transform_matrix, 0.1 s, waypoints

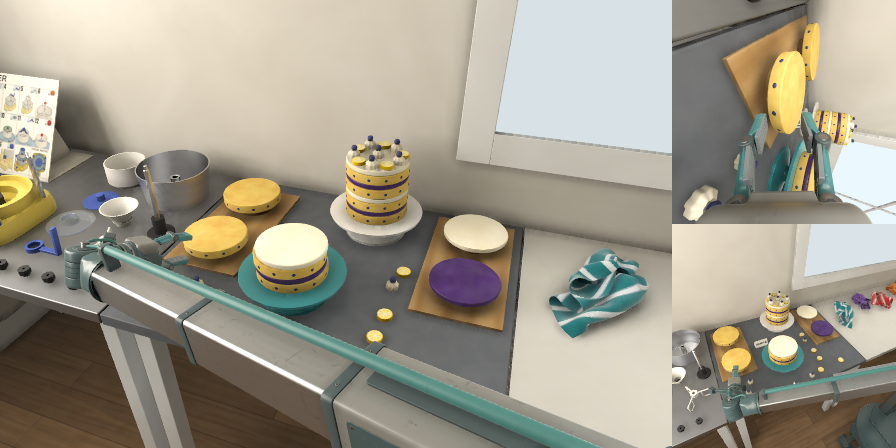R 881 -504 846, -25 -89 -38, -12 -36 92, 43. Base. Camera 240 240 1523, 29 -78 -56, -94 -34 -1
matrix: 0.961 -0.119 -0.248 0.881 -0.275 -0.364 -0.890 -0.504 0.016 0.924 -0.383 0.846; gripper: 0.043
base: 0.000 0.000 0.000

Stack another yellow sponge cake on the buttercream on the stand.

matrix: 0.966 -0.092 -0.242 0.881 -0.259 -0.352 -0.899 -0.504 -0.002 0.931 -0.364 0.844
